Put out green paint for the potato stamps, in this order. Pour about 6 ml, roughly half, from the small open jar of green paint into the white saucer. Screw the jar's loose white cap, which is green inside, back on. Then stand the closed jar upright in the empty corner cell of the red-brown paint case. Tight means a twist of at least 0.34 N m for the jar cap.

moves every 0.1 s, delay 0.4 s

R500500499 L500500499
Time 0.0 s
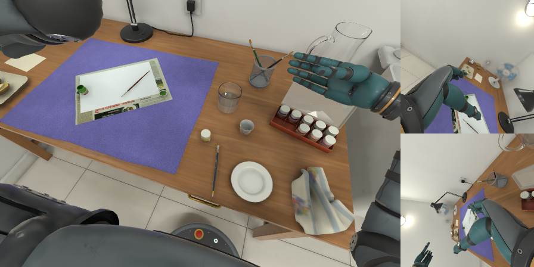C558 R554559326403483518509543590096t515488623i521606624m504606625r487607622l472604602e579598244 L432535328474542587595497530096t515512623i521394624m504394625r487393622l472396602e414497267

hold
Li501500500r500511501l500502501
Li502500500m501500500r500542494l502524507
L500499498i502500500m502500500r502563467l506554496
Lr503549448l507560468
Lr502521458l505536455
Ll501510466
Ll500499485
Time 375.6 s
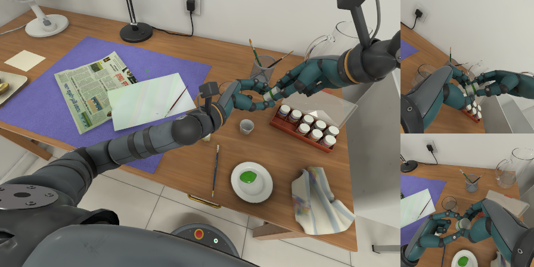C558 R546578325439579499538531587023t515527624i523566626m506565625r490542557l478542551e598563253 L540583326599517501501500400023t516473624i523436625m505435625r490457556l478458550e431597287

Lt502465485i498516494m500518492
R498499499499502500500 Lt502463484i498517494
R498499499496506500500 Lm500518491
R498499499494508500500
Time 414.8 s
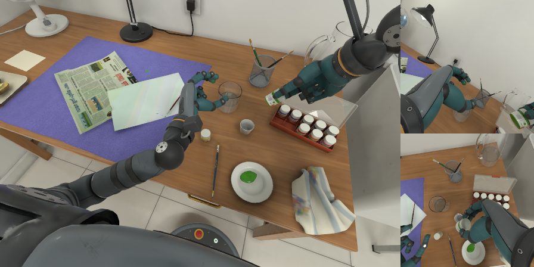C558 R549581327435576499559552562025t516525624i524565625m506566625r490543556l478542551e596559258 L509587338577528558548535420046t515484624i524423625m506423625r490459566l479461560e424603268

R505507504507485494500t501516496m500493498 L459509522494483507500e498496507
R505507504506485495500 L458509521494483507500e499496507
R505506504507485495500 L458510521493484506500e500496507
R505506504507484495500 L457510520493483506500e500496508
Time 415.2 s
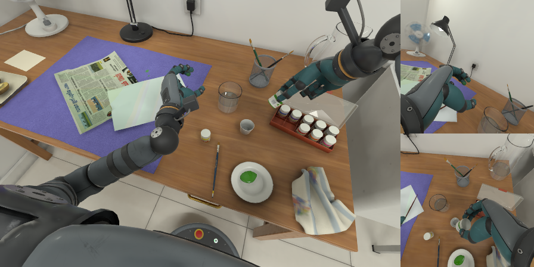C558 R552585329443582492546540579025t516525624i524565625m506566625r490543556l478542551e597561257 L493591350556541572560539431046t515483624i524423625m506423625r490459566l479461560e423601271

R506507504507484494500 L457509519493483505500e502496510
R506507504507485494500 L458509518492484505500e504497511
R506507504507485495500 L460510516491484504500e505497511
R506507504507485495500 L462509513491484502500e507497512
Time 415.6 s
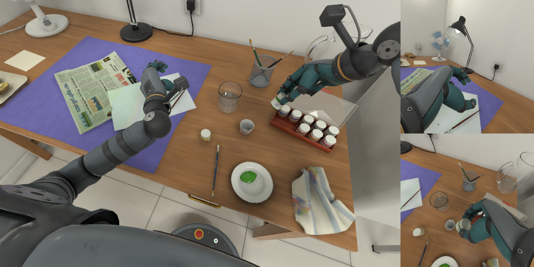C558 R555588331452587488528528592025t515526624i524565626m506566625r490543556l478542551e597562256 L473596361532553578572540443046t515484624i524423625m506423625r490459566l479461560e421599274

R505507504507484495500 L464509510490484501500e507497513
R505507504507484495500 L466509507489485501500e507496513
R505506504507485494500 L467509505489485500500e508496513
R505507503507485494500 L467509504489485499500e508495513
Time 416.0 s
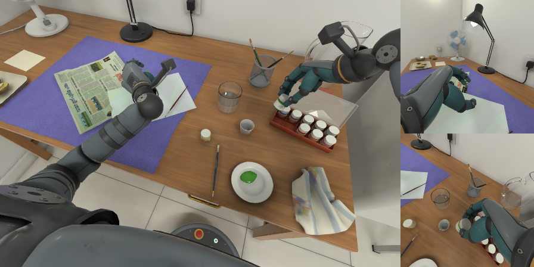C558 R558592334463592487507517598025t515526624i524565626m506566625r490543556l478542551e597563255 L453601369508565576582539458046t515484624i524423625m506423625r490459566l479461560e422597278

R506508503507484495500 L468509503489485498500e508494515
R506509503507484495500 L471508501488486498500
R506512503506485494500 L475508499488487497500
R506516503506485494500 L480508497488488495500
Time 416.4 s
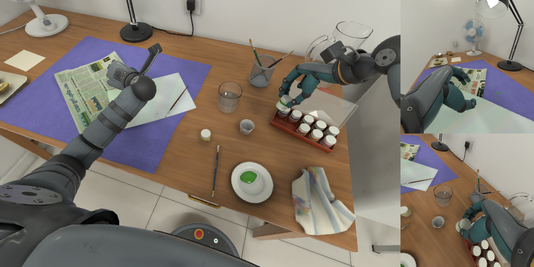C558 R561595336474596489484507599025t515526624i524565626m506566625r490543556l478542551e596564255 L437606373491576564590534472046t515484624i524423625m506423625r490459566l479461560e424595283

R507519503507485495500 L483508494487488494500
R507521502506486496500 L487507491486489493500
R506520502506487496500 L491507489487490492500
R504515501504491496500 L492507489487491492500
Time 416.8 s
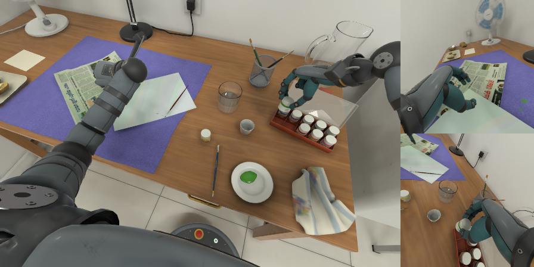C558 R564600338484599494461500592025t515526624i524565626m506566625r490543556l478542551e595566256 L424610374482587546595527487046t515484624i524423625m506423625r490459566l479461560e427592289

R503508500503495497500 L492507488487491492500
R501503499502497499500 L493507488487491492500
L494506489488491492500
L496504492492494494500
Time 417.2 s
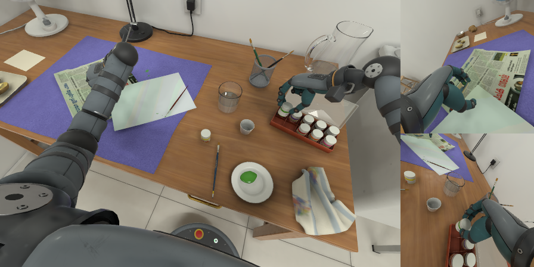C558 R567609340492600500442495581025t515526624i524565626m506566625r490543556l478542551e593570257 L418615370487596525599514499046t515484624i524423625m506423625r490459566l479461560e431589294

L498502494495497497500
L499501496497498499500
hold
hold
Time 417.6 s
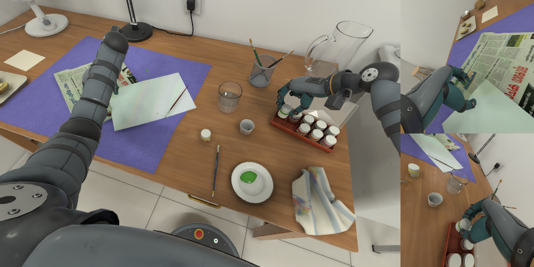C558 R568611341494600503437494578025t515526624i524565626m506566625r490543556l478542551e593571257 L415618364497600504599502511046t515484624i524423625m506423625r490459566l479461560e433584299

hold
hold
R501499498 L501499498
R502499498
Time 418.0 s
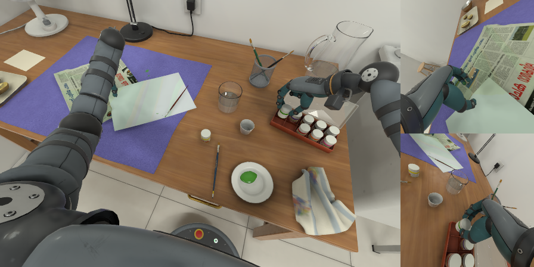C558 R568611341494600503438494578025t515526624i524565626m506566625r490543556l478542551e593571257 L414619363500600499599500514046t515484624i524423625m506423625r490459566l479461560e434583300

hold
hold
hold
hold
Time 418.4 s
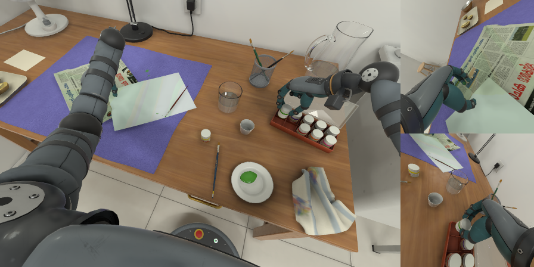C558 R568611341494600503438494578025t515526624i524565626m506566625r490543556l478542551e593570257 L414619363500600499599500514046t515484624i524423625m506423625r490459566l479461560e434583300

hold
hold
hold
hold
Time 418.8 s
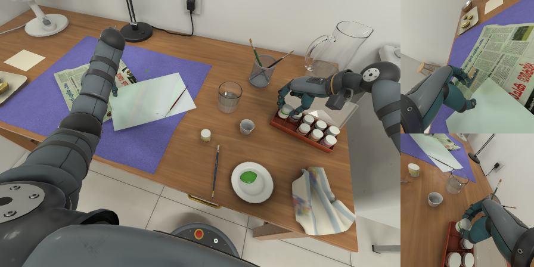C558 R568611340494600503438494578025t515526624i524565626m506566625r490543556l478542551e593570257 L415619363500600499599500514046t515484624i524423625m506423625r490459566l479461560e434583300

R500502499
R500504499
R500505499
R500505499
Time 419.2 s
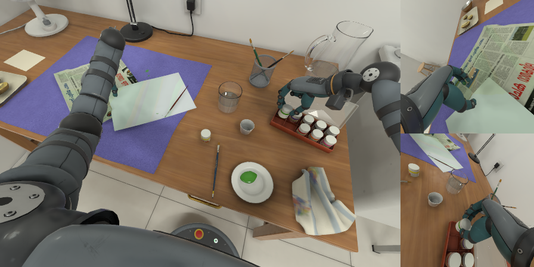C558 R568611340494600503438494578025t515526624i524565626m506566625r490543556l478542551e593570257 L415619363500600499599500514046t515484624i524423625m506423625r490459566l479461560e434583300

R500505499
R500505499
R500505499
R500505498
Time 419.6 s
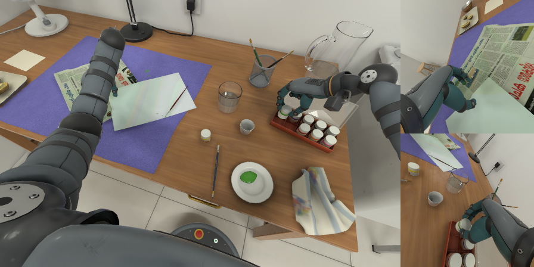C558 R568613341494600503438494578025t515526624i524565626m506566625r490543556l478542551e592571257 L415619363500600499599500514046t515484624i524423625m506423625r490459566l479461560e434583300

R500505498
R500505498
R500505499
R500505499
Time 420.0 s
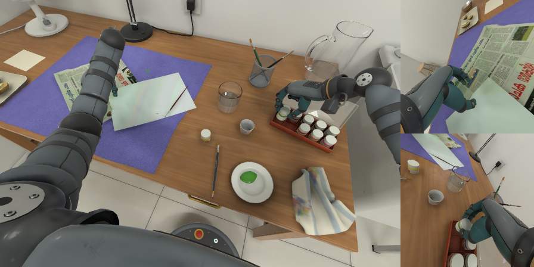C558 R568615341494600502438494578025t515526624i524565626m506566625r490543556l478542551e592572257 L415619363500600499599500514046t515484624i524423625m506423625r490459566l479461560e434583300

R500505498
R500505498
R501505499500500500500
R500505499e498498504
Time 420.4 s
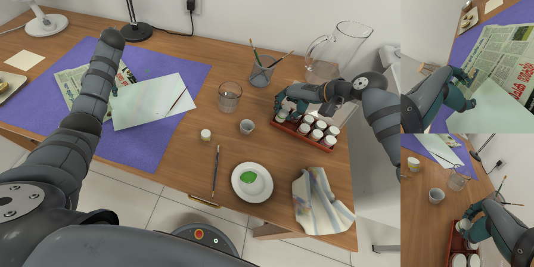C558 R568618341494600503438494578025t515526624i524565626m506566625r490543556l478542551e591573257 L415619363500600499599500514046t515484624i524423625m506423625r490459566l479461560e434583300

R500505498
R501505498t500516496i500493498m499492497
R500505498
hold
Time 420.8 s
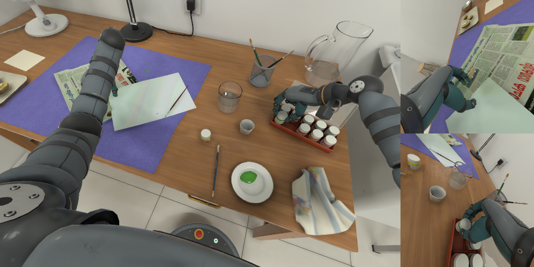C558 R568620341494600502438494578025t515526624i524565626m506566625r490543556l478542551e591574257 L415619363500600499599500514046t515484624i524423625m506423625r490459566l479461560e434583300

Rt501514497m500493498
Rt502516496
hold
Rt501512497i499495499m500494498
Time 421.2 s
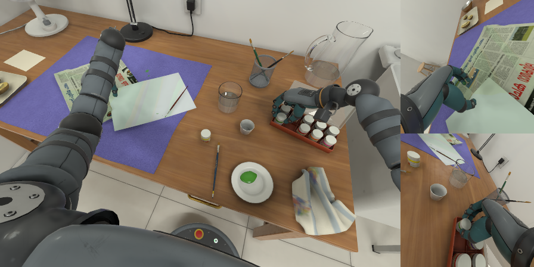C558 R568623341494600502438494578024t515526624i525565625m505566625r490543556l478542551e591574257 L414619363500600499599500514046t515484624i524423625m506423625r490459566l479461560e434583300

Rt500504499i500498499m500498499
Rt500499500i500501500m500501500
Rt500499500i500501500
Rt500498500i500502500m500502500
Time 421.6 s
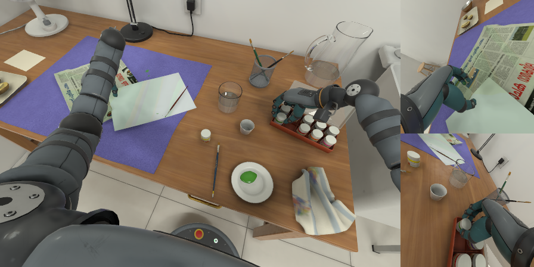C558 R568623341494600503438494578024t515526624i525565625m505566625r490543556l478542551e591574257 L415619363500600499599500514046t515484624i524423625m506423625r490459566l479461560e434583300

R500501499t500498500i500503500m500503500
Rt500496500i500506500m500505500r500499501l500499501
Rt500497500i499505500r500500503
Rt501499500m501502500r500499504l501498505
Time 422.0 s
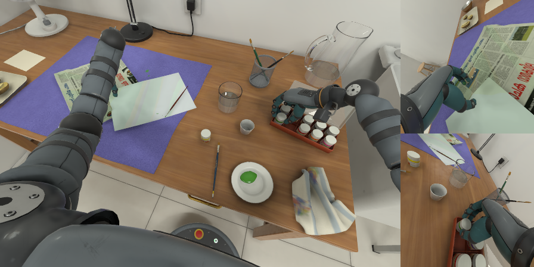C558 R568623341494600502438494578028t514524624i525566625m505567625r490543556l478542551e591574257 L415619363500600499599500514046t515484624i524423625m506423625r490459566l479461560e434583300

Rl501499504
Rr500498506
R501496498l500500502
R501493498r500498503
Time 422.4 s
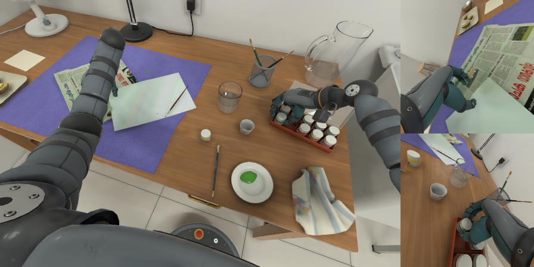C558 R568623341494600502438495578036t514521624i525572625m505572625r490543558l478541552e591574257 L415619363500600499599500514046t515484624i524423625m506423625r490459566l479461560e434583300

R500488499r500500502l500500502
R500483499r500500501
R500474498l501500502
R500466497
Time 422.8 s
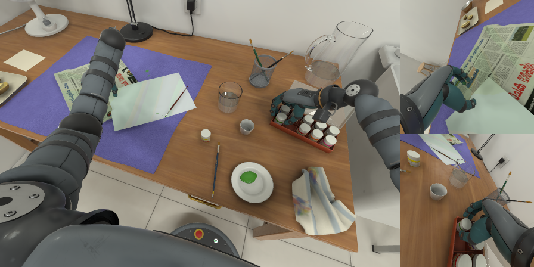C558 R568623341494600502438495578037t515521624i524572625m506572625r490541564l478540556e591574257 L415619363500600499599500514046t515484624i524423625m506423625r490459566l479461560e434583300

R500467497
R500475498
R500487498
hold
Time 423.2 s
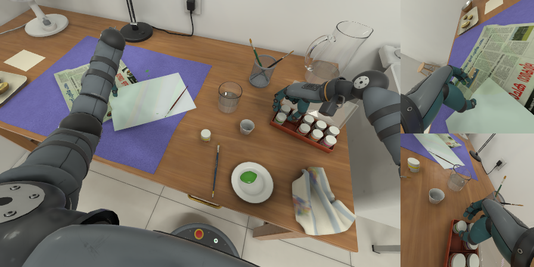C558 R568615341494600502438494578037t515521624i524572625m506572625r490540566l478540558e592571257 L414619363500600499599500514046t515484624i524423625m506423625r490459566l479461560e434583300

hold
Li500499500
Lt509494501i502488500m500495501r500501501
Lt535478496i505465495m500473503r499500518l500501506
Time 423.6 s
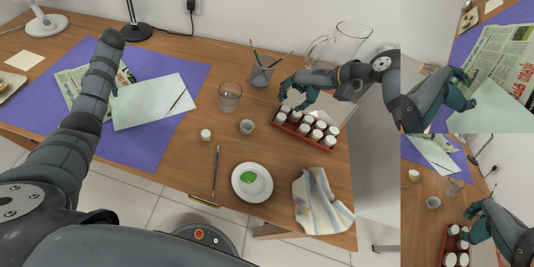C558 R568604340494600502438494578037t515521624i524572625m506572625r490540566l479539559e594567257 L414619363500600499599500514046t515484624i524423625m506423625r490459566l479461560e434583300

R500499499 Lt550456482i508445479m500446494r496473549l496491531
Lt540439464i507454476m500435475r490422546l483455544
Lt519453468i505471477m499457476r488397505l470422518
R500500498 Lt502473480i503485485m499479482r491424477l476429489
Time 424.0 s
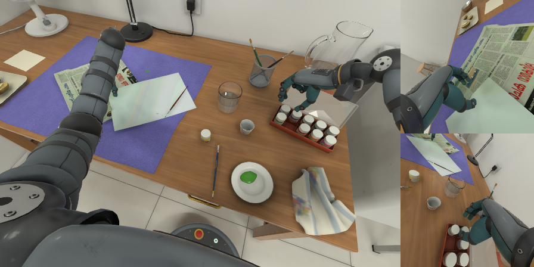C558 R568604340494600502438494578037t515521624i524572625m506572625r490540566l479539559e594567257 L415619363500600499599500514047t517482625i524419625m506421626r490460566l479461560e434583300

Lt498490492m500490490r497470480l489462477
Lt497496498r499491490l499487487
Lt498498499r500497496
L500500499m500499499
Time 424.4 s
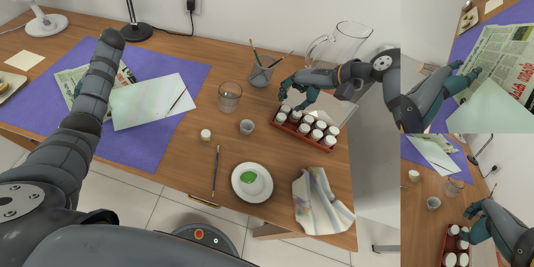C558 R568604340494600502438494578037t515521624i524572625m506572625r490540566l479539559e594567257 L415619363500600499599500514051t572423594i533361602m506353608r481385618l460416606e434583300

L499506500501500503500
L497514501501500506500
L494524503501500510500
L492530504502500513500
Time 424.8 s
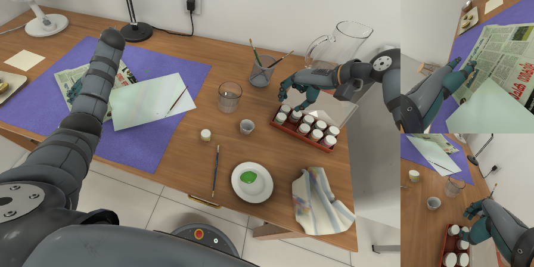C558 R568604340494600502438494578037t515521624i524572625m506572625r490540566l479539559e594567257 L415619363500600499599500514050t569413587i534354593m506343598r477353595l451376582e434583300

L493530504502501513500
L495526503501501510500
L497519502501500506500
L498512500501500504500
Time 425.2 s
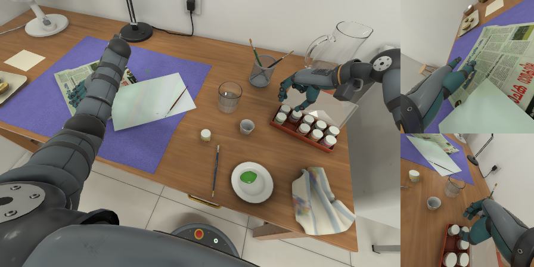C558 R568604340494600502438494578037t515521624i524572625m506572625r490540566l479539559e594567257 L412626364491600500599509515049t569413587i534354593m506343597r477353595l451376582e436584300

L499507498
L500505497
L501503498
hold
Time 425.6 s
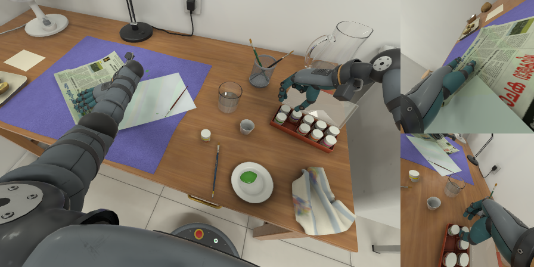C558 R568604340494600502438494578037t515521624i524572625m506572625r490540566l479539559e594567257 L409638366476597501596523514049t569413587i534354593m506343597r477353595l451376582e443584302

L500499497
L500499497
hold
hold
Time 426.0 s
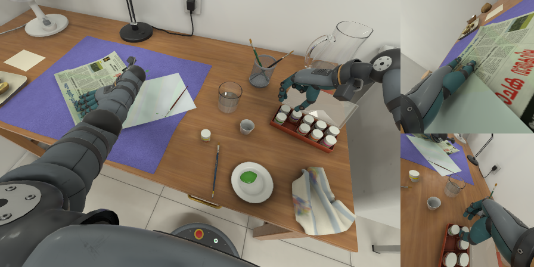C558 R568604340494600502438494578037t515521624i524572625m506572625r490540566l479539559e594567257 L409641367475597502596525514049t569413587i534354593m506343597r477353595l451376582e445583303

hold
hold
hold
L500498496
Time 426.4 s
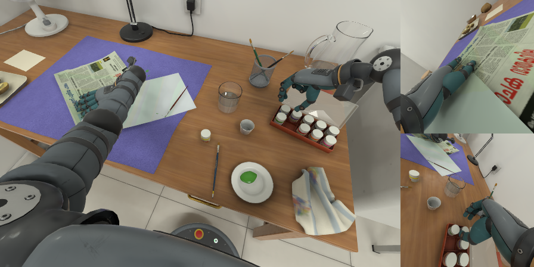C558 R568604340494600502438494578037t515521624i524572625m506572625r490540566l479539559e594567257 L409641367475597502596525514049t569413587i534354593m506343597r477353595l451376582e445583303

Lt500499500
hold
Lt499500500
hold
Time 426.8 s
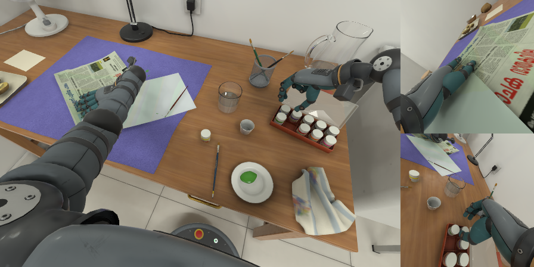C558 R568604340494600502438494578037t515521624i524572625m506572625r490540566l479539559e594567257 L409641367475597502596525514049t569413586i534354593m506343597r477353595l451376582e445583303

hold
L501498498500499498500
L502498498499499497500
L503498498497500495500
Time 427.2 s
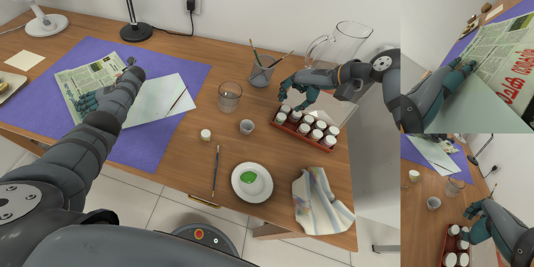C558 R568604340494600502438494578037t515521624i524572625m506572625r490540566l479539559e594567257 L409641366475597502596525514048t569412587i534354593m506343597r477353595l451376582e444584303

L504497498496500492500
L503497499496500492500t501501501
L502499498497500494500
L502500497t502502502
